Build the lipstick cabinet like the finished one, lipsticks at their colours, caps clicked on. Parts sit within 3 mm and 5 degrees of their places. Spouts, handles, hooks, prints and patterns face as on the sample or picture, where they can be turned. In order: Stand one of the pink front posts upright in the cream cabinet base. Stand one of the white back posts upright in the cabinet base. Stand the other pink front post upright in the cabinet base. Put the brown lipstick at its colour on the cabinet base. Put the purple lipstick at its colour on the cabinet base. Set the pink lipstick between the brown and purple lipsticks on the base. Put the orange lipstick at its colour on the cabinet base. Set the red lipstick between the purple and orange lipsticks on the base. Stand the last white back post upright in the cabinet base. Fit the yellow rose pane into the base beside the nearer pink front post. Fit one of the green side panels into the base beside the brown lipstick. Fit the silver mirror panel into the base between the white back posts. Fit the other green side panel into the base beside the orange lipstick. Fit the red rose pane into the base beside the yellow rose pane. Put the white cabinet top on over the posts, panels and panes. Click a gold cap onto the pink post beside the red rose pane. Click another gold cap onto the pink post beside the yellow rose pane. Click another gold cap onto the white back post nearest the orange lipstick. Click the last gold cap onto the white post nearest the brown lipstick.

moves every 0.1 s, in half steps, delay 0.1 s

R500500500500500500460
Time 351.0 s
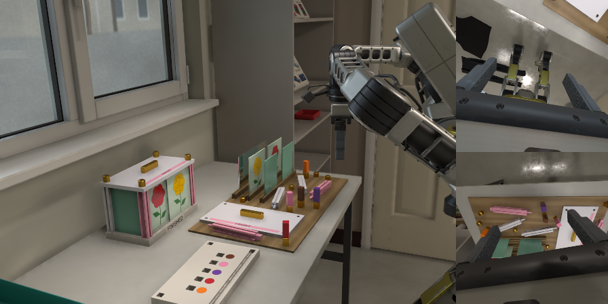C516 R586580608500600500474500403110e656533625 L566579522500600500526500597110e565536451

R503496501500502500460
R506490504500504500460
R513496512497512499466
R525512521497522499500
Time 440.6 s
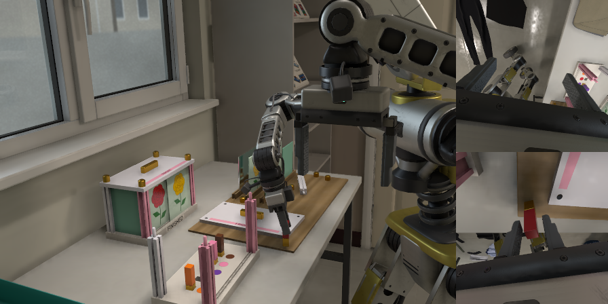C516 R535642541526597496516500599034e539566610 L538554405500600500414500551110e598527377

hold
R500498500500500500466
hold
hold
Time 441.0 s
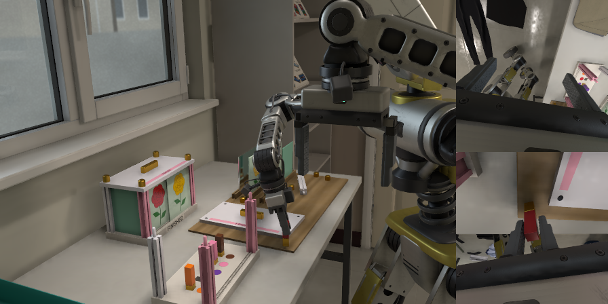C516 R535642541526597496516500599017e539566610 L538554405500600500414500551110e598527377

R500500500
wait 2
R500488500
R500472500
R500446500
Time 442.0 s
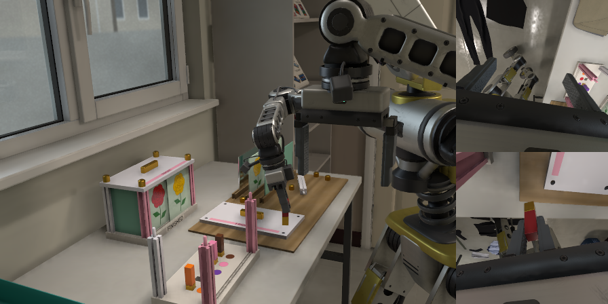C516 R535619541525597496517500599017e541559612 L538554405500600500414500551110e598527377

R476400481e477466483 Le500498500
R461406470499504498500
R451416460499506498500
R442426453500508500500
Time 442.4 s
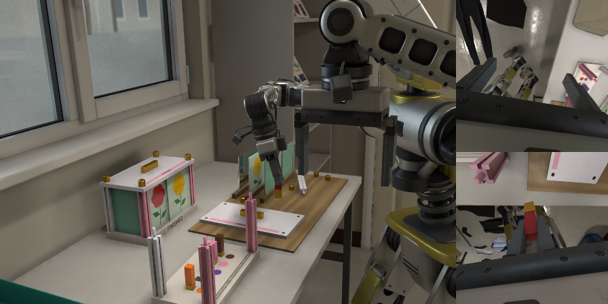C516 R527599535526597495520500598017e534553606 L538554405500600500414500551110e598527377

R434436448501508502500
R426452444500508500500
R422468439500510500500
R419492436500510500500
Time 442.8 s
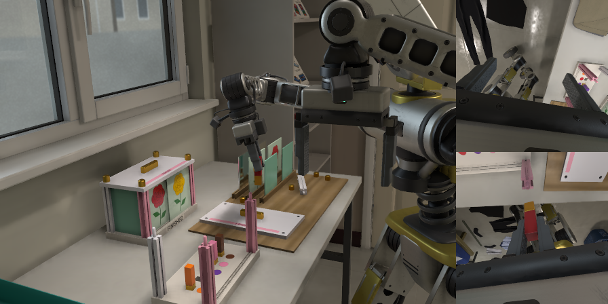C516 R511588523526596494526500597017e523548592 L538554405500600500414500551110e598527377

R417516437499510503500
R423540441499510503500e467508433
R427556446501510502500e471514434
R433570450501508502500e477522438
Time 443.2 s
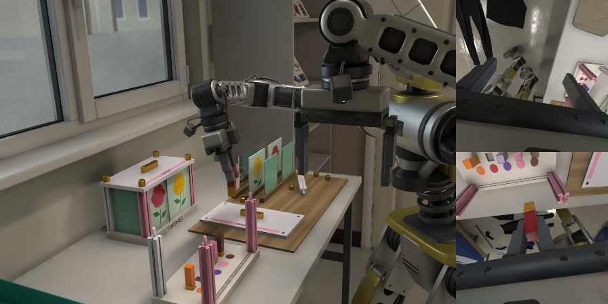C516 R494594510525596492533499594017e515550577 L538554405500600500414500551110e598527377

R438580452499508503500
R444584457499508503500
R448588462501506502500
R453594466500504500500
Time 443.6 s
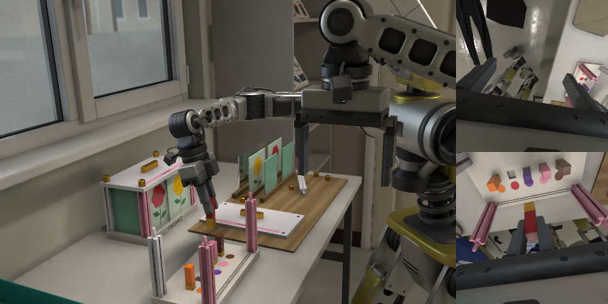C516 R482611500524597491538499592017e512557563 L538554405500600500414500551110e598527377

R460598472498504501500
R472596482499504503500
R484588491
R492566496
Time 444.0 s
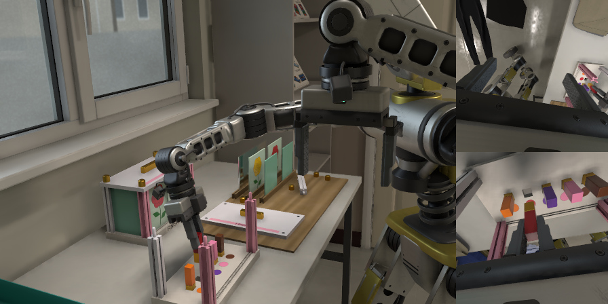C516 R476631496524596489540500591017e512567553 L538554405500600500414500551110e598527377

R497540499
R500518500
R501506502
hold
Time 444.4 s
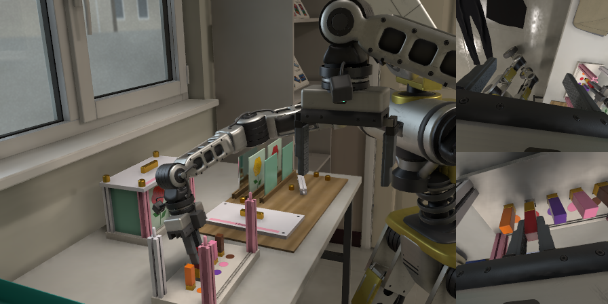C516 R475636495524597489540500591017e512569552 L538554405500600500414500551110e598527377

hold
R500508500
R500516500502500499500
R502520499
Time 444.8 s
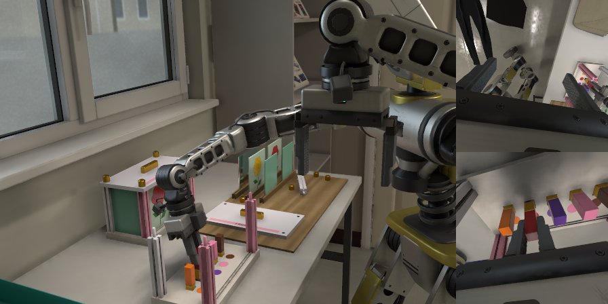C516 R475638496524597490540500591017e512570551 L538554405500600500414500551110e598527377

R500520500
hold
R501504502
hold
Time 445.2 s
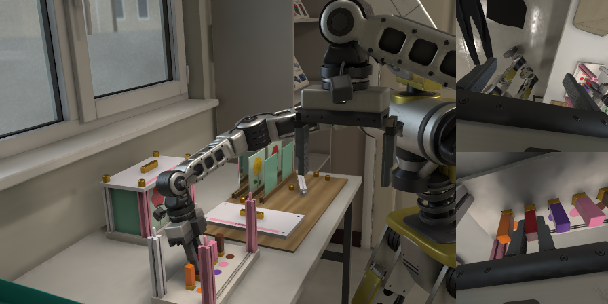C516 R475641496524597490540499592017e512571550 L538554405500600500414500551110e598527377

R500500500
hold
R500504500
R500506500500500500510
R500506500500500500509
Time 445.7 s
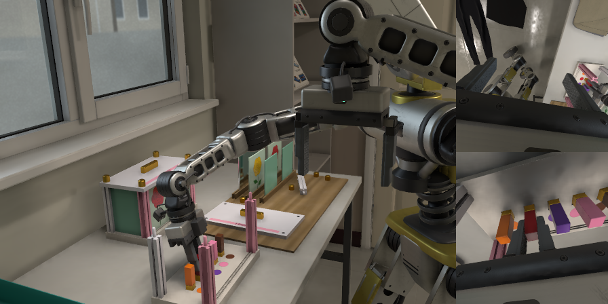C516 R475642496524597490540499591025e512572550 L538554405500600500414500551110e598527377

hold
R500500500
R500496500
R500486500
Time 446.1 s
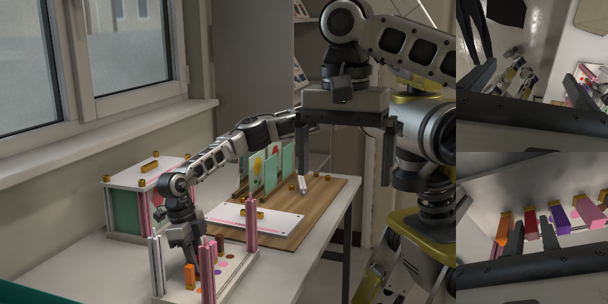C516 R475642496524597490540499592026e512572550 L538554405500600500414500551110e598527377

R500470500
R500444500
R500420500
R501404502
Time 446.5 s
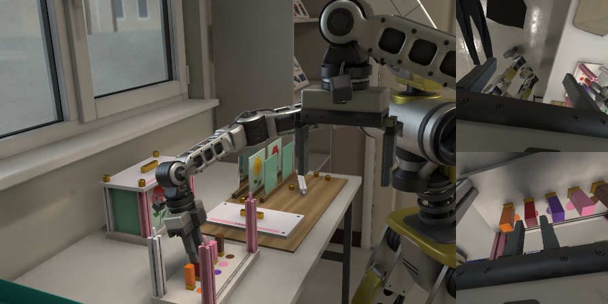C516 R475630496524597490540500591026e511566553 L538554405500600500414500551110e598527377

R505402509500498500506
R518416532501490502500
R531436557501480504500
R542458579501472504500
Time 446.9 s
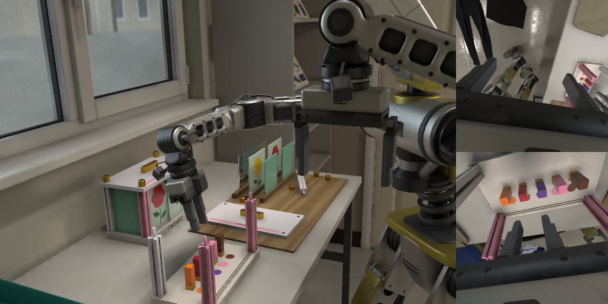C516 R479612502522597492533500594032e512557563 L538554405500600500414500551110e598527377

R548474591501468504500
R553486598501468504500
R554494600503466503500
R554496600503466503500
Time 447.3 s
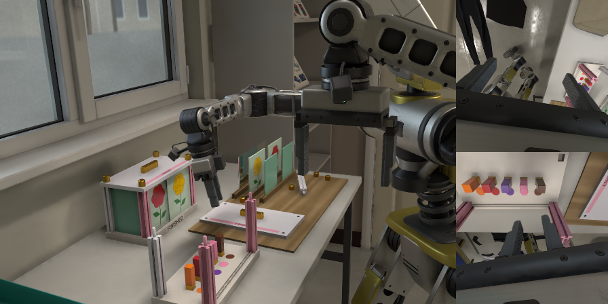C516 R490608523520598499510499600032e518555584 L538554405500600500414500551110e598527377

R554496600503466501500
R554496600504466501500
R552498600504466501500
R551500598504466501500
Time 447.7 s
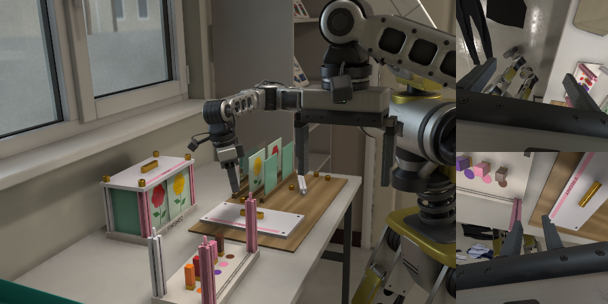C516 R502607544517598506485497599032e531555602 L538554405500600500414500551110e598527377

R554502600504466501500
R554506600504466499500
R553508598506466498500
R553510598506466498500
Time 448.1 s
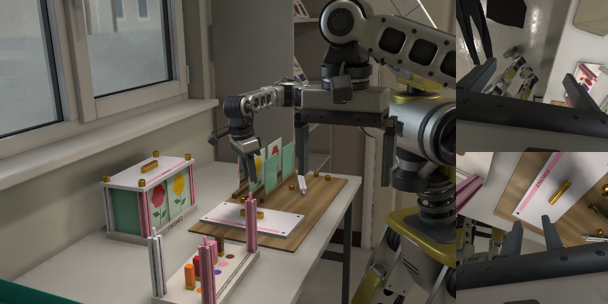C516 R514608566515598513460494591032e549555617 L538554405500600500414500551110e598527377

R553514598506466498500
R553516598506466498500
R550518597505468496500
R550520597505468496500e609502520 Le500498500
